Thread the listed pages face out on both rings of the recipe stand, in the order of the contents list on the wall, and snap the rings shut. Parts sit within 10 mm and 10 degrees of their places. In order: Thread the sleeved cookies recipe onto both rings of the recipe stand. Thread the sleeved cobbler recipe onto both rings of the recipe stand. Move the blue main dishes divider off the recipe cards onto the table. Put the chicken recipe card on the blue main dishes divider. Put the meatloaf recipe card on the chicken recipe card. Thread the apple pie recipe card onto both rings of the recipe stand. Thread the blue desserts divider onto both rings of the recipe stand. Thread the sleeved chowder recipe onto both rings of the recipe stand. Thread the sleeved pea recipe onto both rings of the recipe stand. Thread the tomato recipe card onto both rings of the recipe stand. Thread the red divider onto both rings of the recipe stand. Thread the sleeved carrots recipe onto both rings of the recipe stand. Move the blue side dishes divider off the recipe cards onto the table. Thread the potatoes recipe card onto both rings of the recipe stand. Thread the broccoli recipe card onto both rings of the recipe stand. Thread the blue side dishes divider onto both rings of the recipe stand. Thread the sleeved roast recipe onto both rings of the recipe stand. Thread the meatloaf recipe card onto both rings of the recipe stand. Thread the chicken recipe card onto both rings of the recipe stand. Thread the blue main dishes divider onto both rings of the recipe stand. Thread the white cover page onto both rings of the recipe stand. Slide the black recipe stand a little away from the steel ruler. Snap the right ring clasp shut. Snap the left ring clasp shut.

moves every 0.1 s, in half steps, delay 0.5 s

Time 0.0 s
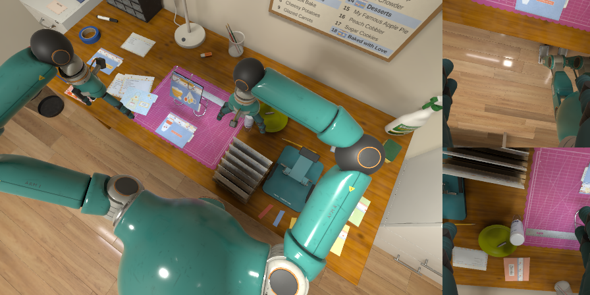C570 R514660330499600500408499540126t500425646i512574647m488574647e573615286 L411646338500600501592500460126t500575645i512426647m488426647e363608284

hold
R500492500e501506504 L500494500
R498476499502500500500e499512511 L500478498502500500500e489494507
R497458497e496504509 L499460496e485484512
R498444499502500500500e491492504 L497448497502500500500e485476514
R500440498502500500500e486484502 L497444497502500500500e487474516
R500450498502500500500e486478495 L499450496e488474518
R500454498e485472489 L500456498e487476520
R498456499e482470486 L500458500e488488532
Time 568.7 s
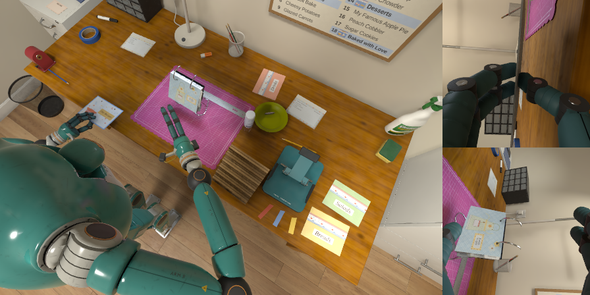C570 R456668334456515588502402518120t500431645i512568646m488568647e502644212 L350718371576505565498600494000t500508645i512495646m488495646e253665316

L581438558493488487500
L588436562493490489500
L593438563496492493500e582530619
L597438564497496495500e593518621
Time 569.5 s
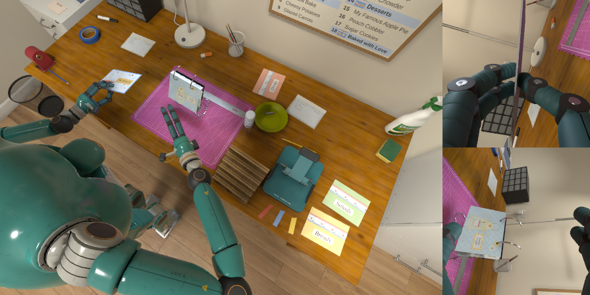C570 R456668334456516588502402518120t500431645i512568646m488568647e503644212 L383689392564503577516597483000t500508645i512495646m488495646e270687325

L601436530473518525500e591404619
L593438515467522531500
L579446500461522535500
L566450491459520535500
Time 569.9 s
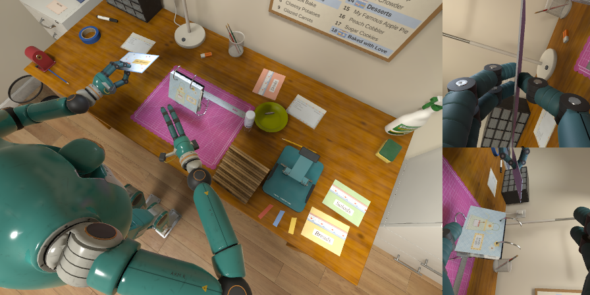C570 R456668334456516588502402518120t500431645i512568646m488568647e503644212 L404677405564508576515596477000t500508645i512495646m488495646e291687350

L560454485458518536500
L559458481458516536500
L564454484458516536500
L571452488457512534500
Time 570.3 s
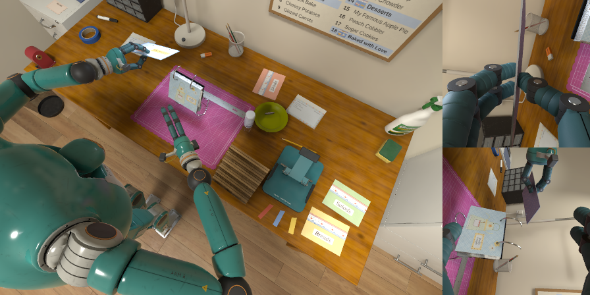C570 R456668334456516588502402518120t500431645i512568646m488568647e503644212 L425664410569535563492591458000t500508645i512495646m488495646e311669375

L579464492462508528500
L581482496467504523500
L573502496473502517500
L562518490481500513500
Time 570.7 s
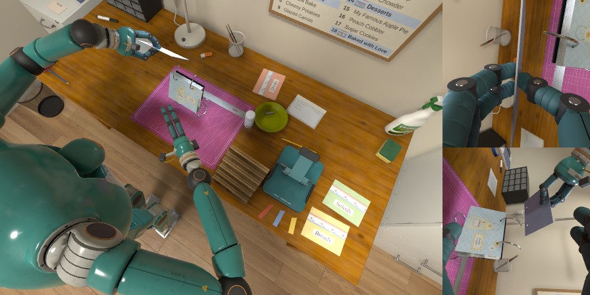C570 R456668334456516588502402518120t500431645i512568646m488568647e503644212 L438655406562569539464568436000t500508645i512495646m488495646e331648385

L546532488486498510500
L532528490491498506500
L519520493495500503500
L508508498498500500500
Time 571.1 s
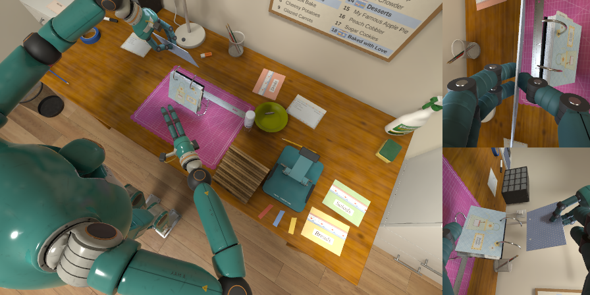C570 R456668334456516588502402519120t500431645i512568646m488568647e503644212 L455650404547587514449540424000t500508645i512495646m488495646e358632382

hold
hold
L500500500498496500500
L499498496496492501500
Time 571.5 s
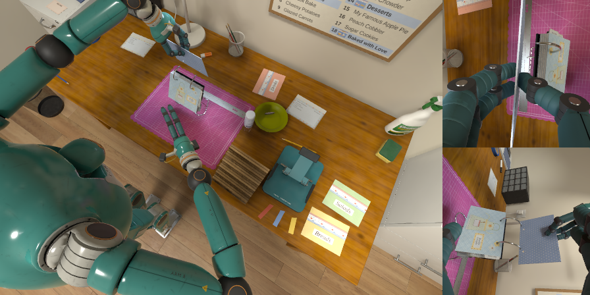C570 R456668334456516588502402518120t500431645i512568646m488568647e503644212 L464655401541591505446528421000t500508645i512495646m488495646e373628375

L497498495494490501500
L495498495495488503500
L495498495495488503500
L499498494495492503500
